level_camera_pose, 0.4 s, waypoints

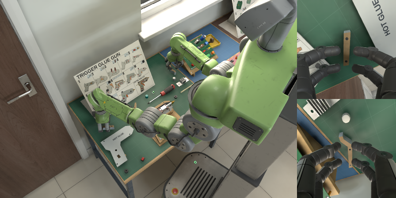R 148 1188 1111, -2 97 23, -99 1 -14, 18, tips 19 -17 147, 18 17 147, -18 18 146, -18 -17 146. L -239 1231 709, 0 100 0, 7 0 -100, 20, tips 18 18 130, 18 -18 130, -18 -18 131, -18 18 131. Base. Camera 2009, 0 81 58, 100 0 0
R537797528498597523401501486018t500500500i500500500m500500500r500500500 L440808427500600500507500400020t500500500i500500500m500500500r500500500 B500500500

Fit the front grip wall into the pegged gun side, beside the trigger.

L440811428500600500506500400020i500501500
